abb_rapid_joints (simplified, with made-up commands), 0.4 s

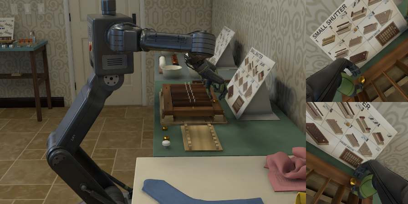R joints 89 35 -109 115 -138 83 -71, 482 -137 80, 2 -1 -100, 94 -34 2, 26, tips 14 27 124, 24 67 125, 6 68 125, -10 40 65, -21 39 57. L joints 70 39 -82 99 47 -60 47, 548 111 81, 1 0 -100, -94 34 -1, 27, tips 15 -26 124, 24 -67 126, 6 -68 125, -9 -40 64, -21 -39 58. Torso joints 434. Base. Camera -208 -1700 588, 23 93 -30, 97 -25 -2
T_ROB_R: MoveAbsJ [88.5,35.3,-109.3,114.6,-137.5,82.6,-70.6], v10, fine, tool0;
T_ROB_R: g_MoveTo 26.0;
T_ROB_R: Set_thumb [14.0,26.5,123.8];
T_ROB_R: Set_index [23.6,67.3,125.0];
T_ROB_R: Set_middle [6.3,67.7,125.0];
T_ROB_R: Set_ring [-9.5,39.8,64.7];
T_ROB_R: Set_little [-21.2,39.4,57.0];
T_ROB_L: MoveAbsJ [69.5,38.9,-81.5,99.1,46.8,-60.1,47.3], v10, fine, tool0;
T_ROB_L: g_MoveTo 26.8;
T_ROB_L: Set_thumb [15.5,-25.6,124.0];
T_ROB_L: Set_index [23.5,-67.3,125.8];
T_ROB_L: Set_middle [5.9,-67.6,125.3];
T_ROB_L: Set_ring [-9.5,-40.4,63.6];
T_ROB_L: Set_little [-21.2,-38.6,58.1];
Set_torso [434.4];
Set_base [0.0,0.0,0.0];

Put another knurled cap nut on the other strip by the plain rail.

T_ROB_R: MoveAbsJ [94.2,36.7,-105.6,117.3,-130.5,85.9,-73.9], v150, fine, tool0;
T_ROB_R: g_MoveTo 26.1;
T_ROB_R: Set_thumb [14.9,26.5,123.8];
T_ROB_R: Set_index [23.5,67.1,124.9];
T_ROB_R: Set_middle [6.2,68.2,124.7];
T_ROB_R: Set_ring [-9.5,39.8,66.3];
T_ROB_R: Set_little [-21.7,39.6,58.5];
T_ROB_L: MoveAbsJ [75.3,39.4,-79.9,101.0,53.4,-65.1,45.8], v150, fine, tool0;
T_ROB_L: g_MoveTo 26.7;
T_ROB_L: Set_thumb [15.3,-25.8,124.0];
T_ROB_L: Set_index [23.5,-67.2,125.8];
T_ROB_L: Set_middle [5.9,-67.4,125.3];
T_ROB_L: Set_ring [-9.5,-40.4,65.0];
T_ROB_L: Set_little [-21.2,-38.6,59.6];
